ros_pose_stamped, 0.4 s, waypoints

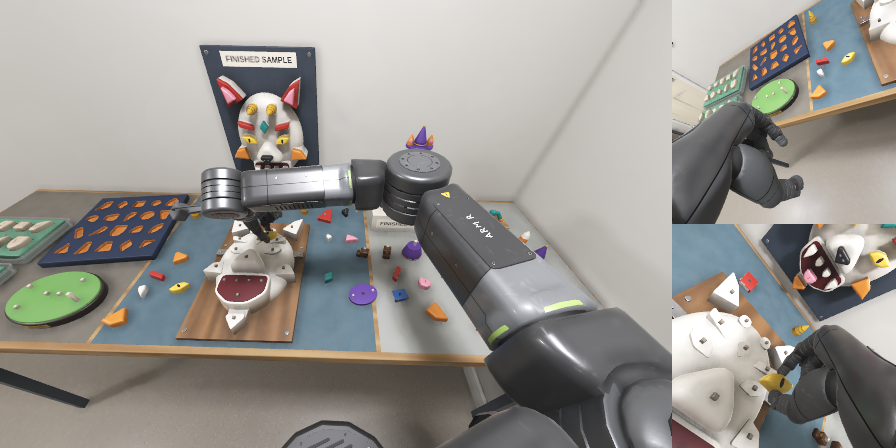R 543 -20 131, -4 -18 -98, 97 -24 0, 9, tips 15 31 124, 16 64 125, 7 45 63, -10 43 56, -22 41 51. L 274 419 224, 0 0 -100, -100 0 0, 24, tips 15 -20 124, 15 -74 125, 6 -44 74, -10 -40 66, -21 -39 59. Base. Camera 89 -27 553, 69 -27 -68, -35 -94 2
right_pose: {position: {x: 0.5432, y: -0.0197, z: 0.1305}, orientation: {x: 0.786, y: 0.612, z: -0.072, w: 0.059}}
right_gripper: {position: 0.0088}
right_thumb: {thumb_x: 0.0152, thumb_y: 0.0309, thumb_z: 0.1242}
right_index: {index_x: 0.0158, index_y: 0.0643, index_z: 0.1254}
right_middle: {middle_x: 0.0067, middle_y: 0.0450, middle_z: 0.0630}
right_ring: {ring_x: -0.0101, ring_y: 0.0433, ring_z: 0.0562}
right_little: {little_x: -0.0219, little_y: 0.0414, little_z: 0.0507}
left_pose: {position: {x: 0.2737, y: 0.4193, z: 0.2243}, orientation: {x: 0.707, y: -0.707, z: 0.000, w: 0.001}}
left_gripper: {position: 0.0245}
left_thumb: {thumb_x: 0.0149, thumb_y: -0.0195, thumb_z: 0.1242}
left_index: {index_x: 0.0152, index_y: -0.0743, index_z: 0.1251}
left_middle: {middle_x: 0.0063, middle_y: -0.0437, middle_z: 0.0743}
left_ring: {ring_x: -0.0100, ring_y: -0.0400, ring_z: 0.0660}
left_little: {little_x: -0.0214, little_y: -0.0391, little_z: 0.0594}
base: {forward: 0.0000, left: 0.0000, turn_left: 0.000}

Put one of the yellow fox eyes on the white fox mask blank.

right_pose: {position: {x: 0.5431, y: -0.0202, z: 0.0989}, orientation: {x: 0.789, y: 0.606, z: -0.075, w: 0.060}}
right_gripper: {position: 0.0000}
right_thumb: {thumb_x: 0.0160, thumb_y: 0.0400, thumb_z: 0.1216}
right_index: {index_x: 0.0170, index_y: 0.0545, index_z: 0.1229}
right_ring: {ring_x: -0.0102, ring_y: 0.0435, ring_z: 0.0562}
right_little: {little_x: -0.0212, little_y: 0.0405, little_z: 0.0514}
left_pose: {position: {x: 0.2738, y: 0.4196, z: 0.2244}, orientation: {x: 0.707, y: -0.707, z: -0.001, w: 0.000}}
left_thumb: {thumb_x: 0.0146, thumb_y: -0.0195, thumb_z: 0.1242}
left_index: {index_x: 0.0156, index_y: -0.0741, index_z: 0.1252}
left_middle: {middle_x: 0.0063, middle_y: -0.0437, middle_z: 0.0750}
left_ring: {ring_x: -0.0100, ring_y: -0.0400, ring_z: 0.0653}
left_little: {little_x: -0.0215, little_y: -0.0386, little_z: 0.0593}
